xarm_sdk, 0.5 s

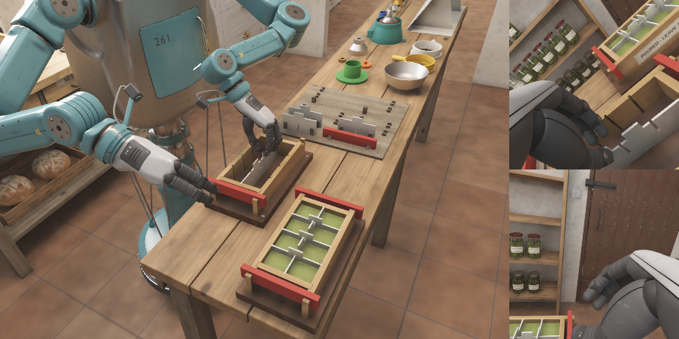R 558 -341 1058, 37 51 -78, 92 -29 24, 30, tips 15 24 124, 24 70 125, 6 69 125. L 433 -35 899, 5 -1 -100, -98 -19 -5, 13, tips 15 -33 124, 24 -60 126, 7 -61 125. Base. Camera 939 -640 1479, -51 58 -63, 78 62 -6
right.set_servo_cartesian([558.1, -341.1, 1058.4, 162.5, -35.6, 82.9])
right.set_gripper_position(269)
right.move_thumb(14.9, 24.1, 124.1)
right.move_index(23.5, 69.6, 125.1)
right.move_middle(6.1, 69.4, 125.2)
left.set_servo_cartesian([432.8, -35.1, 899.4, -177.3, -1.1, -79.0])
left.set_gripper_position(112)
left.move_thumb(14.8, -33.1, 124.5)
left.move_index(24.0, -60.4, 125.6)
left.move_middle(6.6, -60.9, 125.0)
base.move(0.0, 0.0, 0.0)

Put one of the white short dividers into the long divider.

right.set_servo_cartesian([558.3, -341.1, 1059.0, 162.5, -35.6, 82.9])
right.set_gripper_position(267)
right.move_thumb(15.0, 24.7, 124.1)
right.move_middle(6.0, 69.5, 125.1)
left.set_servo_cartesian([445.6, -6.6, 928.5, -178.0, -1.0, -96.0])
left.set_gripper_position(110)
left.move_thumb(14.9, -32.8, 124.5)
left.move_index(24.0, -60.5, 125.6)
left.move_middle(6.6, -60.8, 125.0)
base.move(-0.1, 0.0, 0.0)
